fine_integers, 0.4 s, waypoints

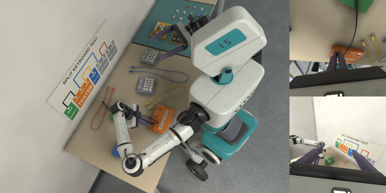R 397 79 1204, 41 89 -20, 91 -42 -5, 128. L 272 320 850, -37 -37 -85, 70 -71 0, 9. Base. Camera -163 544 2017, 43 -25 -87, -69 -71 -14
39729,7913,120406,-17116,-10459,-13505,12800,27192,32041,84993,26196,10787,-7469,861,0,0,0

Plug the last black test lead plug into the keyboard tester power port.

39734,7911,120372,-17119,-10459,-13505,12800,27189,32039,84892,26193,10784,-7470,1871,7,1,1
